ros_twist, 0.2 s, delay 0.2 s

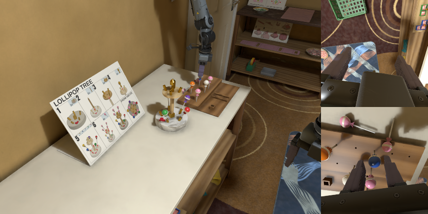R 17 -476 117, 2 -7 -100, -81 -58 3, 40. L 534 285 308, 0 0 -100, 0 -100 0, 94. Base. Camera 1113 354 814, -56 -60 -57, -73 68 1

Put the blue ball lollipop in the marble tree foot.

right_twist: {linear: {x: 0.002, y: 0.003, z: -0.015}, angular: {x: 0.00, y: 0.00, z: 0.00}}
right_gripper: {position: 0.040}
left_twist: {linear: {x: 0.000, y: 0.000, z: 0.000}, angular: {x: 0.00, y: 0.00, z: 0.00}}
left_gripper: {position: 0.094}
cmd_vel: {linear: {x: 0.000, y: 0.000}, angular: {z: 0.00}}
